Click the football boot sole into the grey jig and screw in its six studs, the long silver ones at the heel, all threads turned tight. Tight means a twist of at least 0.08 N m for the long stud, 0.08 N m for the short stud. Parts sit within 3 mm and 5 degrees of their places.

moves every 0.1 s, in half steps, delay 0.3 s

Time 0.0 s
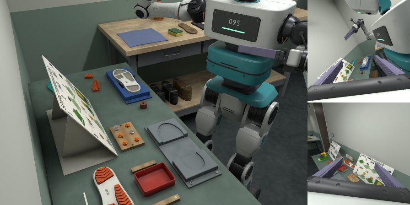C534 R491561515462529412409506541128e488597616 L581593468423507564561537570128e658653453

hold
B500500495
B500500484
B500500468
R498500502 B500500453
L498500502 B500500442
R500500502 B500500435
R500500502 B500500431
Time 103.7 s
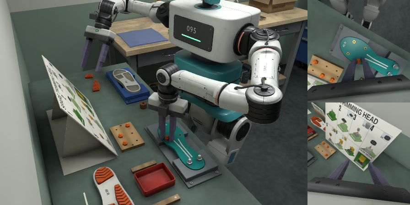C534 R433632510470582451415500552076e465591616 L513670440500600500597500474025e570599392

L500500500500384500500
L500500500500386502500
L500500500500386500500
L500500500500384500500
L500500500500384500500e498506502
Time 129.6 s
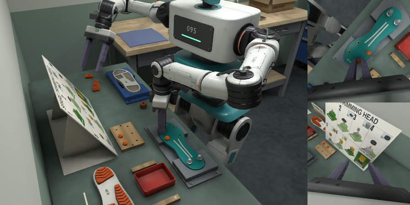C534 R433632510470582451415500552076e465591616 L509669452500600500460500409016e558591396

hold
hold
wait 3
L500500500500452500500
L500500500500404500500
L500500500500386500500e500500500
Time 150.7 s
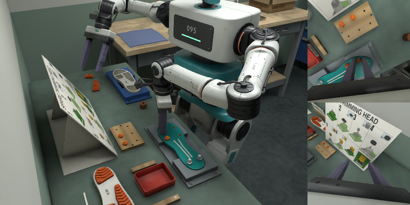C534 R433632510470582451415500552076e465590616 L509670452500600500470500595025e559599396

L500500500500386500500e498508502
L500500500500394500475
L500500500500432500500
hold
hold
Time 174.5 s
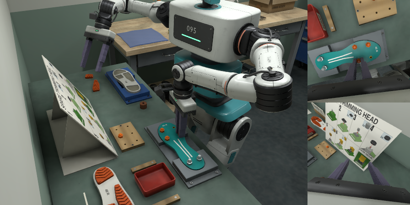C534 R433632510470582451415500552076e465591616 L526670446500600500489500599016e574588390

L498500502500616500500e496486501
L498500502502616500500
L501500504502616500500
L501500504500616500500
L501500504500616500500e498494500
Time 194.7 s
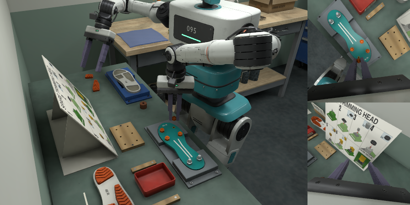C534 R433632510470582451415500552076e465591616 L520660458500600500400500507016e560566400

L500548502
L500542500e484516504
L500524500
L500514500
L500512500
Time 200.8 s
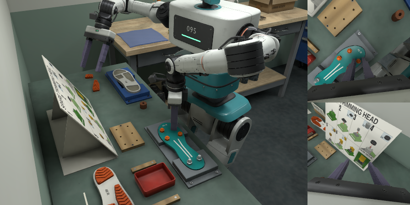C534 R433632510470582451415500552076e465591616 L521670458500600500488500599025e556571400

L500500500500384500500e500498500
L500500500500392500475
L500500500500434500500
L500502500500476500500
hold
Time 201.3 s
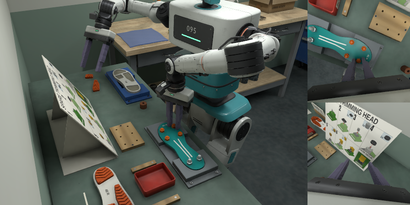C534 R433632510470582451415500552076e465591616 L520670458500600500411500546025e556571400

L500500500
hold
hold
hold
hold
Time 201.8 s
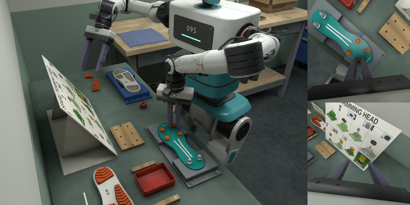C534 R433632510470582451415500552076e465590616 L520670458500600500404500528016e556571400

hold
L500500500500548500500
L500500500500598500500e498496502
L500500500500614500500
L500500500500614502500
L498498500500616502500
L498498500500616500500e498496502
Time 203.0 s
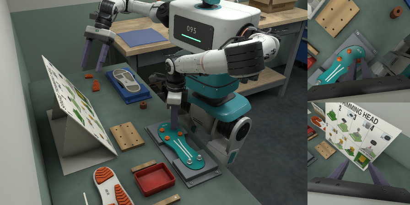C534 R433632510470582451415500552076e465591616 L521670458500600500536500593016e556571400

L499498504500616500500e497498503
L499498504502616500500
L499498504502616500500
L501498504502616500500e500496502
L501498506502614500500
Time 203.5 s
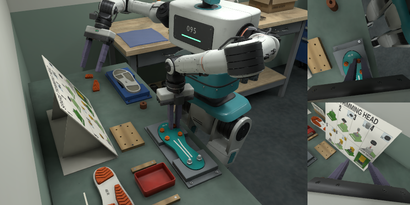C534 R433632510470582451415500552076e465591616 L520670457500600500599500510016e556571400

L501498506500614500500
L503498503502616500500e498500502
L503498503502616498500
L503498503500616500500
L503498503500616500500
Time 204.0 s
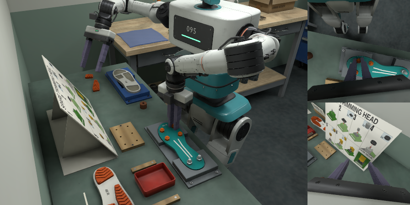C534 R433632510470582451415500552076e465591616 L520670458500600500555500417016e556571400

L503498503500616498500e497496503
L502498502500614498500
L502498502500606500510
L502498502500568500509
hold
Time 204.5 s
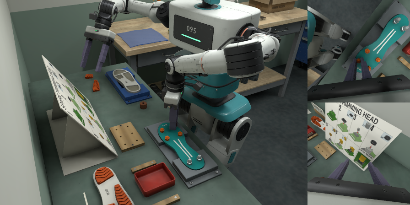C534 R433632510470582451415500552076e465591616 L520670458500600500452500413016e556571400

hold
hold
hold
hold
hold
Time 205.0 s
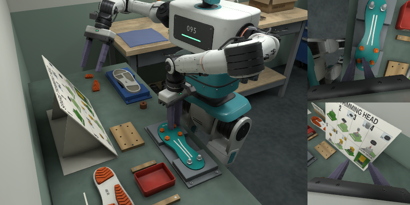C534 R433632510470582451415500552076e465591616 L520670458500600500428500431025e556571400

hold
L500500500500452500500e498494502
L500500500500404500500
L502500500500386500500
L502500500500386500500e500498500
L500500500500386500500
L500500500502384500500e500500502
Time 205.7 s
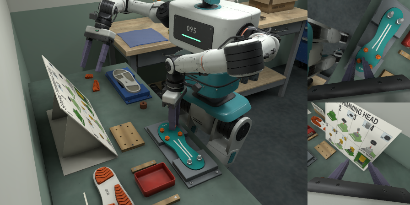C534 R433632510470582451415500552076e465591616 L520670458500600500466500406025e556571400

L500500500502384500500
L500500500500384500500
L500500500500384500500e498498502
L500500500500386500500
L500500500500386500500
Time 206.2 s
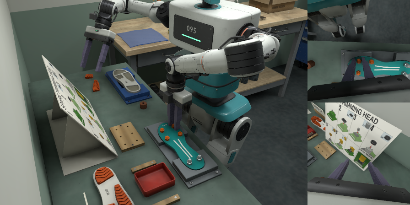C534 R433632510470582451415500552076e465590616 L520670458500600500576500435025e556571400

L500500500500384500500e500500500
L500500500500384500500
L500500500500386500500
L500500500500386500500e500500500
L500500500500384502500
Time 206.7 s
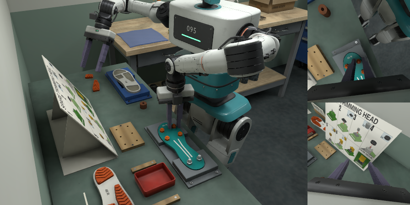C534 R433632510470582451415500552076e465591616 L520670458500600500593500537025e556571400

L500500500500384502500e500498502
L500500500500386500500
L500500500500386500500e498498502
L500500500500384500500
L500500500500384500500
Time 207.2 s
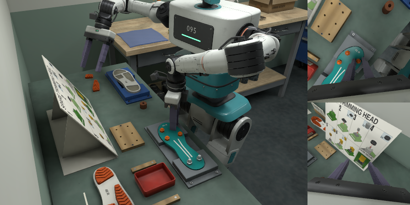C534 R433632510470582451415500552076e465591616 L520670458500600500510500599025e556571400

L500500500500384500500e498498500
L500500500500386500500
L500500500500394500475
L500500500500432500500
L500500500500476500500
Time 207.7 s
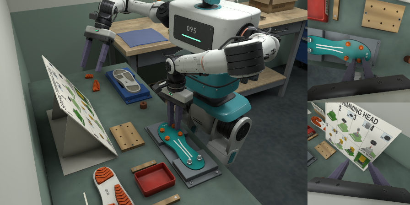C534 R433632510470582451415500552076e465591616 L520670458500600500423500564025e556571400

hold
hold
L500500500
hold
hold
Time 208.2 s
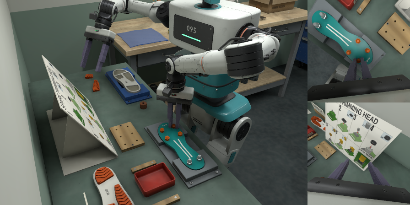C534 R433632510470582451415500552076e465590616 L520670458500600500404500528016e556571400

L500500500500548500500e500490502
L500500500500596500500
L500500500500614500500
L500500500500616500500
L498500500500616500500e500498500
L498500500500614500500
L498500500500614500500
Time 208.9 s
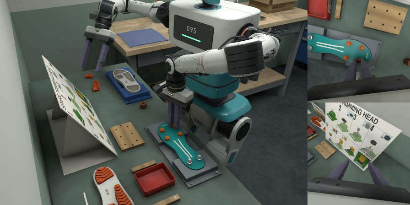C534 R433632510470582451415500552076e465591616 L521670458500600500434500575016e556571400

L498500502500616500500e498500500
L498500502500616500500
L498500502502616500500e498498502
L499500504502616500500
L499500504502616500500
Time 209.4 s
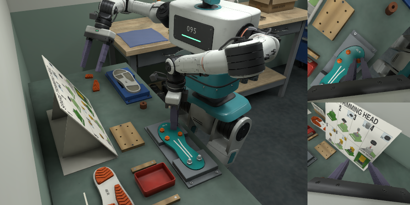C534 R433632510470582451415500552076e465591616 L521670458500600499547501588016e556571400

L499500504502616500500e500498500
L499500504502614500500
L501500504502614500500
L501500504502616500500
L501500504500616500500e495496505
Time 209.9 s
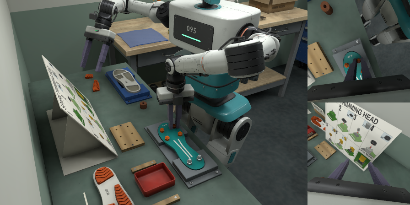C534 R433632510470582451415500552076e465590616 L520670457500600500600500499016e556570400

L503500503500616500500
L503500503500616498500
L503498503500616498500
L503498503500614500500e498498502
L503498503500614500500
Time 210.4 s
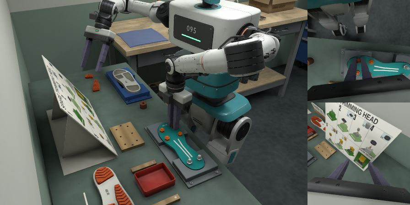C534 R433632510470582451415500552076e465590616 L520670458500600500546500411016e556571400

L502498502500616498500
L502498502500608498510e497498503
L502498502500568500509
L502498502500524500500
hold
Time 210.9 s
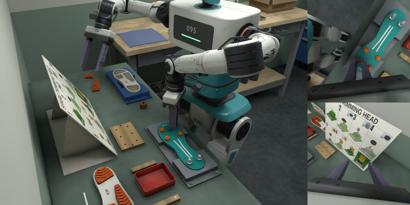C534 R433632510470582451415500552076e465591616 L520670458500600500443500418016e556571400

hold
hold
hold
hold
L500500498500452500500
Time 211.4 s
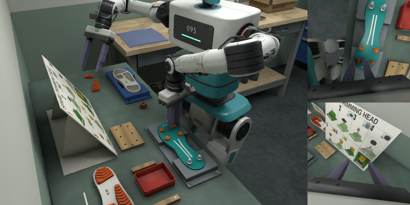C534 R433632510470582451415500552076e465591616 L520670458500600500428500431025e556571400

L500500498500404500500e502496500
L500502500500386500500
L500500502500384500500
L500500500500384500500
L502500500500384500500e500498500
L500500500500384500500
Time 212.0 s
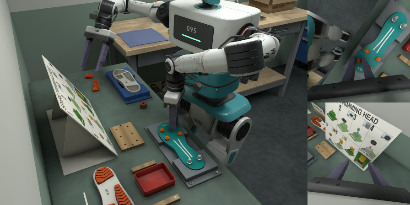C534 R433632510470582451415500552076e465591616 L520670458500600500488500401025e556571400

L500500500500386500500e500498500
L500500500502386500500
L500500500502384500500e504496499
L500500500500384500500
L500500500500386500500
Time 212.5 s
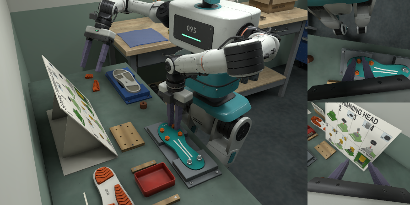C534 R433632510470582451415500552076e465590616 L520670458500600500582500443025e556571400

L500500500500386500500
L500500500500384500500e498496502
L500500500500384500500
L500500500500386500500
L500500500500386500500
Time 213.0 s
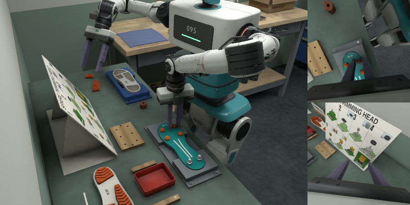C534 R433632510470582451415500552076e465591616 L520670458500600500588500547025e556570400

L500500500500384500500e498498502
L500500500500384500500
L500500500500384500500
L500500500500384500500e500496500
L500500500500386500500
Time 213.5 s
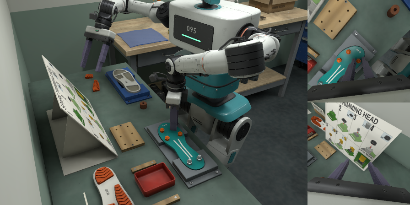C534 R433632510470582451415500552076e465591616 L520670458500600500499500600025e556571400

L500500500500386500500
L500500500500392500475
L500500500500432498500
hold
L498500500500498500500
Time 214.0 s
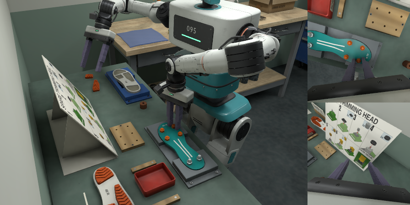C534 R433632510470582451415500552076e465591616 L520670458500600500411499546025e557571400

L500500500
hold
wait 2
L500500500500548500500e498492502
L500500500500596500500
L500500500500614502500
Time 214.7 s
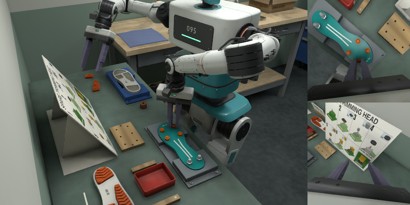C534 R433632510470582451415500552076e465591616 L520670458500600500404500528016e556571400

L500500500500616502500e502498500
L500500500500616500500
L498500500500614500500
L498500502500614500500
L498500502500616500500e500496500
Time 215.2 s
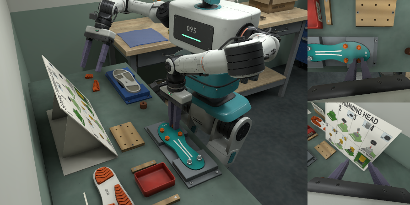C534 R433632510470582451415500552076e465590616 L521670458500600500462500593016e556570400

L498500502502616500500
L498500502502616500500
L498500502502616500500e500498500
L499500504502616500500
L499500504500614500500
